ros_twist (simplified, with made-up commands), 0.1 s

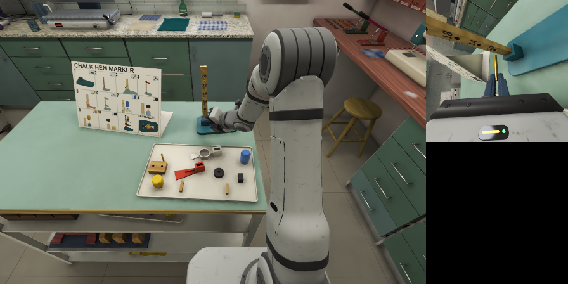R 650 182 102, 56 64 -52, 2 -64 -77, 6. Base. Camera 3 150 667, 68 0 -73, 0 -100 0

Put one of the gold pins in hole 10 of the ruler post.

twist: {linear: {x: 0.037, y: 0.003, z: 0.004}, angular: {x: 0.00, y: -0.08, z: 0.09}}
gripper: {position: 0.000}
cmd_vel: {linear: {x: 0.000, y: 0.000}, angular: {z: 0.00}}
